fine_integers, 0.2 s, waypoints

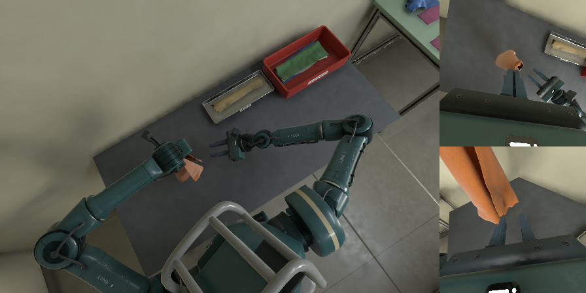R 434 -94 154, 40 84 -37, 90 -44 0, 28. L 429 27 338, 35 -1 -94, 9 -99 4, 2. Base. Camera 124 -43 1133, 30 -8 -95, -50 -86 -9
43428,-9427,15397,-18656,-11691,-12601,2805,42886,2658,33782,30614,1508,5454,220,0,0,0

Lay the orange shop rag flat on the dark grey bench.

43453,-9063,15198,-18750,-11598,-12651,2805,42758,2701,33785,30449,2499,5316,67,2,-7,-2
